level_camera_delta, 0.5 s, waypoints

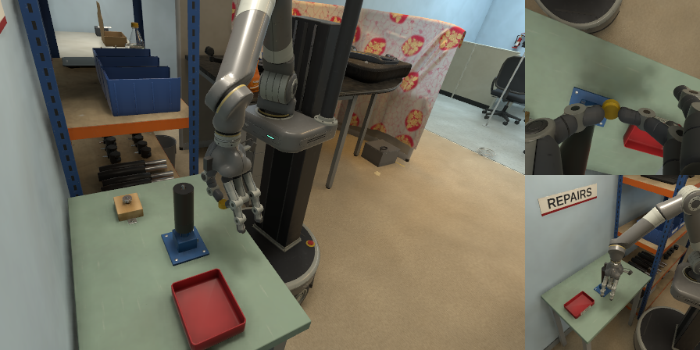R -43 491 638, 1 100 -1, 74 -2 -68, 17, tips 0 -23 159, 30 96 176, 0 17 161, -30 95 176. Camera 639, 6 53 85, 99 -12 0

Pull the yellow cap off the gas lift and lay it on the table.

R519602505498505498485t500519487i500499501m500471480r500500500
